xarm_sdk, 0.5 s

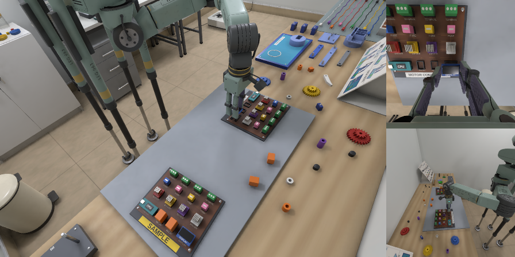R 686 32 66, 0 0 -100, -4 -100 0, 39. Base. Camera 931 -441 570, -47 47 -75, 78 61 -10
arm.set_servo_cartesian([686.4, 32.3, 65.7, 179.8, 0.1, -2.6])
arm.set_gripper_position(275)
base.move(0.0, 0.0, 0.0)

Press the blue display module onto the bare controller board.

arm.set_servo_cartesian([686.4, 31.4, 44.0, 179.8, 0.0, -2.6])
arm.set_gripper_position(207)
